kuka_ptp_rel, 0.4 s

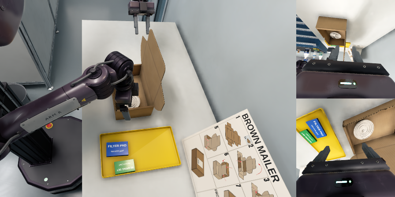R joints -9 11 -21 114 -13 -91 51, 409 -128 993, 20 -5 -98, 26 97 0, 106. L joints 48 49 -54 71 -75 19 12, 521 209 1059, 0 -71 -71, 100 1 -1, 40. Torso joints 945. Base. Camera 309 -473 1589, 25 50 -83, 96 -22 16

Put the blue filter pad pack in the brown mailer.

R: PTP_REL {A1 -15.34, A2 -4.43, A3 19.59, A4 5.08, A5 -7.78, A6 10.87, A7 -16.91}
L: PTP_REL {A1 0.20, A2 -0.18, A3 -0.16, A4 -0.53, A5 -0.12, A6 0.13, A7 -0.28}
